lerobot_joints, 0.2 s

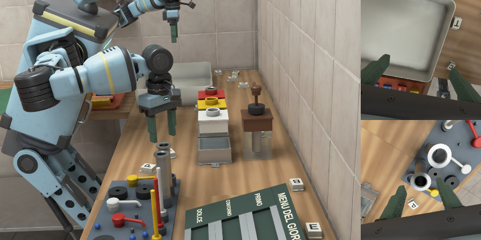R joints 126 92 -93 112 -87 98 -114, 375 -509 193, 0 0 -100, -72 -70 0, 56. L joints 121 78 -70 117 104 -112 41, 383 404 291, 0 0 -100, -2 -100 0, 110. Torso joints 423. Base. Camera 481 -1792 684, -4 94 -33, 100 2 -6
{"right_j1.pos": 126.5, "right_j2.pos": 91.7, "right_j3.pos": -93.4, "right_j4.pos": 111.6, "right_j5.pos": -87.2, "right_j6.pos": 97.7, "right_j7.pos": -114.2, "right_grip.pos": 51, "left_j1.pos": 121.1, "left_j2.pos": 77.9, "left_j3.pos": -70.2, "left_j4.pos": 117.0, "left_j5.pos": 103.9, "left_j6.pos": -112.3, "left_j7.pos": 41.2, "left_grip.pos": 100, "t1.pos": 422.8, "forward.pos": 0.0, "left.pos": 0.0, "turn_left.pos": 0.0}

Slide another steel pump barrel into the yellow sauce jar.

{"right_j1.pos": 124.1, "right_j2.pos": 92.1, "right_j3.pos": -94.7, "right_j4.pos": 112.2, "right_j5.pos": -88.6, "right_j6.pos": 94.1, "right_j7.pos": -114.1, "right_grip.pos": 51, "left_j1.pos": 121.1, "left_j2.pos": 77.9, "left_j3.pos": -70.2, "left_j4.pos": 117.0, "left_j5.pos": 103.9, "left_j6.pos": -112.3, "left_j7.pos": 41.2, "left_grip.pos": 100, "t1.pos": 422.8, "forward.pos": -0.2, "left.pos": -0.1, "turn_left.pos": 0.0}
